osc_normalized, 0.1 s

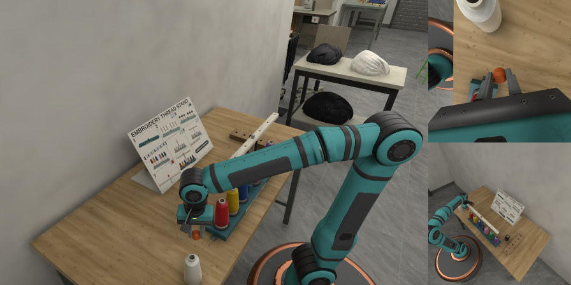R 451 211 85, 0 0 -100, 91 41 0, 27. Base. Camera 127 733 883, 37 -74 -57, -89 -45 1

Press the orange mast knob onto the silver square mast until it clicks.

[-0.004, -0.022, 0.152, 0.000, 0.000, 0.000, 1.00, 0.000, 0.000, 0.000]
